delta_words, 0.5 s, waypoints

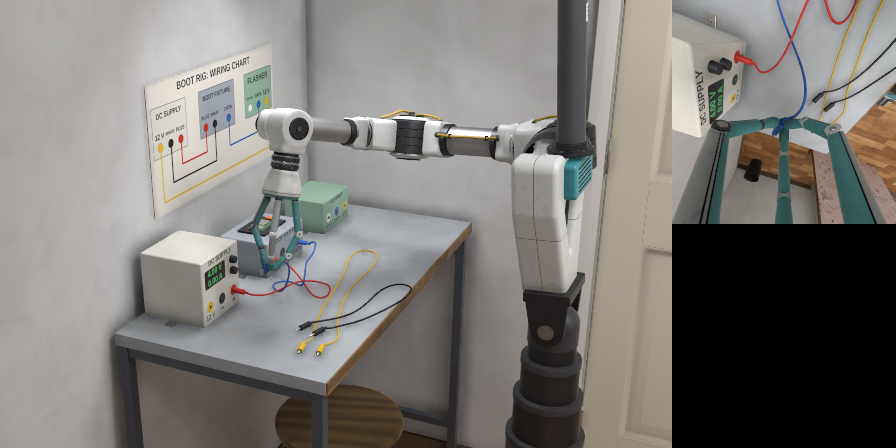R -139 775 1773, -14 96 -26, 83 -3 -56, 3, tips 0 -14 198, 4 2 199, -4 2 199. Base. Camera 914, 0 36 93, 100 1 0

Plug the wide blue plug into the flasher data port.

R right 61 up 50 away 111 tipaway 17 cw 16 tipleft 5 open 15t500517494i477487488m523487488 B500500500
